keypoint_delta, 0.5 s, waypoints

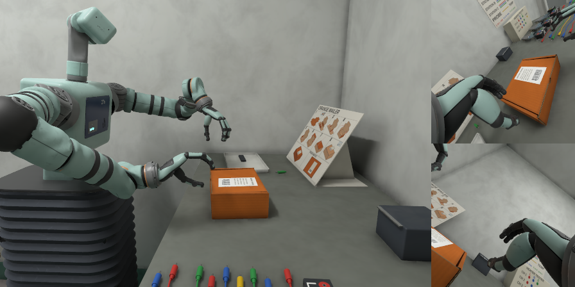R -27 228 705, 88 46 12, 47 -88 -3, 44, tips 12 11 104, 18 67 105, 3 68 105. L 0 186 986, 0 99 -14, -88 7 47, 48, tips 12 -9 105, 18 -70 105, 3 -70 105. Base. Camera 368, 0 20 98, 100 0 0

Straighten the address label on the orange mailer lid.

done
